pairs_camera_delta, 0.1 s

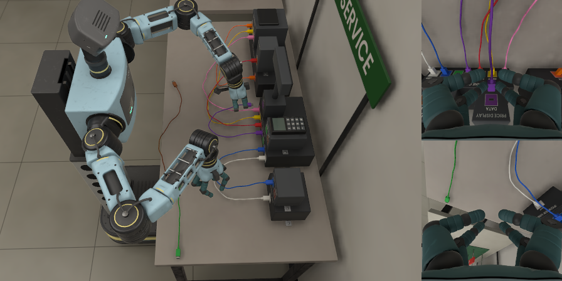R 9 160 1170, 13 70 70, 85 -44 28, 17, tips 19 -17 109, 19 17 109, -19 22 131, -19 -21 131. L 130 -152 1433, 25 51 82, -3 -85 53, 17, tips 19 17 109, 19 -16 109, -19 -14 129, -19 13 130. Base. Camera 1270, 1 -53 -85

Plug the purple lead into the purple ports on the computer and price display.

R: position x=+0 y=+0 z=+0 grip=+1 thumb thumb_x=+0 thumb_y=+0 thumb_z=+0 index index_x=+0 index_y=+0 index_z=+0 middle middle_x=+0 middle_y=+1 middle_z=+0 ring ring_x=+0 ring_y=+0 ring_z=+0 | L: position x=+11 y=+0 z=+1 grip=+1 thumb thumb_x=+0 thumb_y=+0 thumb_z=+0 index index_x=+0 index_y=+0 index_z=+0 middle middle_x=+0 middle_y=+14 middle_z=-6 ring ring_x=+0 ring_y=-14 ring_z=-6 | base forward=+0 left=+0 turn_left=+0.0
